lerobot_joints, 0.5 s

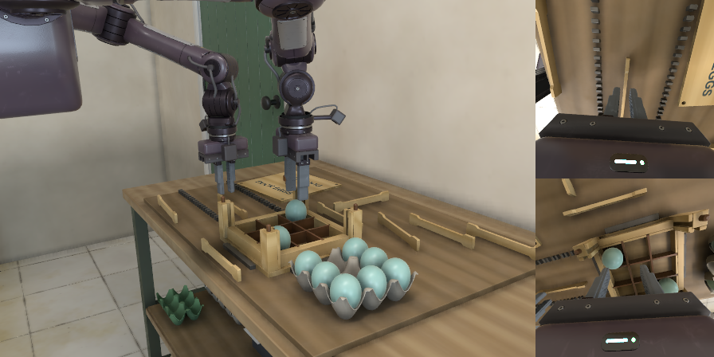R joints 89 13 -109 73 -69 5 -17, 527 -43 113, 1 2 -100, -21 -98 -2, 52. L joints 82 38 -108 88 -67 -6 47, 486 200 65, 0 0 -100, 100 -6 0, 16. Torso joints 847. Base. Camera -20 -838 416, 50 82 -28, 85 -52 -3
{"right_j1.pos": 88.7, "right_j2.pos": 13.4, "right_j3.pos": -109.4, "right_j4.pos": 73.3, "right_j5.pos": -69.1, "right_j6.pos": 5.0, "right_j7.pos": -16.8, "right_grip.pos": 47, "left_j1.pos": 82.2, "left_j2.pos": 37.7, "left_j3.pos": -107.9, "left_j4.pos": 87.9, "left_j5.pos": -67.2, "left_j6.pos": -5.7, "left_j7.pos": 46.8, "left_grip.pos": 14, "t1.pos": 847.4, "forward.pos": 0.0, "left.pos": 0.0, "turn_left.pos": 0.0}

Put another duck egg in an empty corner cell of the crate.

{"right_j1.pos": 85.8, "right_j2.pos": 39.2, "right_j3.pos": -104.4, "right_j4.pos": 98.9, "right_j5.pos": -72.8, "right_j6.pos": -6.0, "right_j7.pos": 27.3, "right_grip.pos": 47, "left_j1.pos": 82.2, "left_j2.pos": 37.8, "left_j3.pos": -107.9, "left_j4.pos": 87.9, "left_j5.pos": -67.1, "left_j6.pos": -5.6, "left_j7.pos": 46.7, "left_grip.pos": 14, "t1.pos": 847.5, "forward.pos": 0.0, "left.pos": -0.1, "turn_left.pos": 0.0}
